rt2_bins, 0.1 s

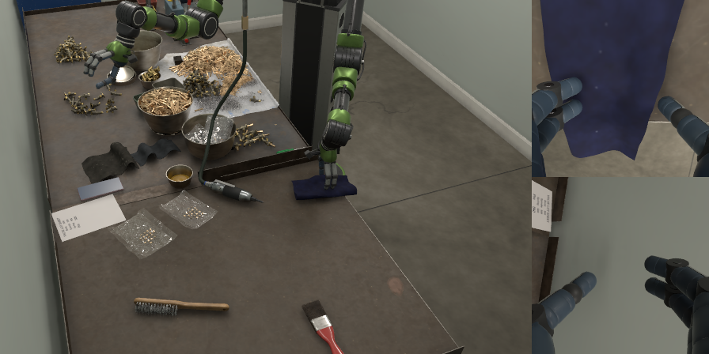R 826 -408 401, 89 -22 -39, 38 -9 92, 45, tips 0 -32 145, 12 31 146, -12 31 146. L 557 308 34, 10 5 -99, -80 -59 -11, 72, tips 0 45 145, 12 -44 147, -12 -44 147. Camera 2031 684 1286, -71 -29 -64, -40 92 2

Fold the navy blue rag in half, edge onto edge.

0 128 128 128 128 128 128 163 128 128 128 128 128 128 128 128 128 128 128 127 128 129 128 109 128 128 128 128 128 128 128 128 128
